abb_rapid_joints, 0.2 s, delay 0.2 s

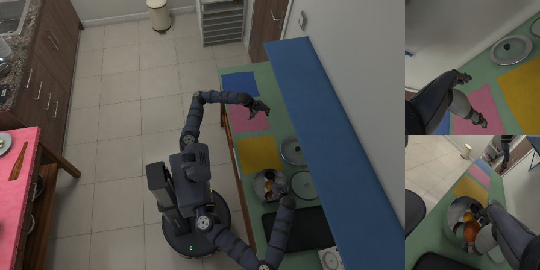R joints 115 57 -104 113 122 -58 -31, 449 -143 911, 0 -1 -100, 17 99 -1, 37, tips 15 11 124, 15 81 125, 6 45 63, -10 43 56, -22 42 51. L joints 84 69 -58 110 73 -86 37, 530 340 953, 0 0 -100, -100 0 0, 96, tips 15 12 123, 21 -106 124, 4 -106 125, -13 -107 122, -28 -104 102. Torso joints 518. Base. Camera 52 -527 2378, 7 50 -86, 97 -23 -6
T_ROB_R: MoveAbsJ [114.8,56.6,-104.4,113.1,122.5,-58.2,-30.5], vmax, fine, tool0;
T_ROB_R: g_MoveTo 37.1;
T_ROB_R: Set_thumb [15.3,11.2,124.4];
T_ROB_R: Set_index [15.2,81.5,125.5];
T_ROB_R: Set_middle [6.1,45.1,62.7];
T_ROB_R: Set_ring [-10.3,43.0,55.8];
T_ROB_R: Set_little [-21.9,41.6,50.6];
T_ROB_L: MoveAbsJ [83.5,69.0,-57.9,110.1,73.3,-86.3,37.4], vmax, fine, tool0;
T_ROB_L: g_MoveTo 96.0;
T_ROB_L: Set_thumb [15.1,12.0,123.1];
T_ROB_L: Set_index [21.1,-105.7,124.2];
T_ROB_L: Set_middle [4.0,-106.2,125.3];
T_ROB_L: Set_ring [-12.5,-106.9,121.5];
T_ROB_L: Set_little [-28.1,-104.4,102.2];
Set_torso [518.3];
Set_base [0.0,0.0,0.0];

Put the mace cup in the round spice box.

T_ROB_R: MoveAbsJ [112.7,48.7,-101.7,114.0,126.6,-57.8,-36.0], vmax, fine, tool0;
T_ROB_R: g_MoveTo 21.7;
T_ROB_R: Set_thumb [16.1,25.1,123.2];
T_ROB_R: Set_index [16.1,68.0,124.3];
T_ROB_R: Set_middle [6.2,44.8,63.1];
T_ROB_R: Set_ring [-10.6,43.2,55.6];
T_ROB_R: Set_little [-21.3,41.1,51.0];
T_ROB_L: MoveAbsJ [83.6,69.0,-57.9,110.0,73.4,-86.4,37.4], vmax, fine, tool0;
Set_torso [517.3];
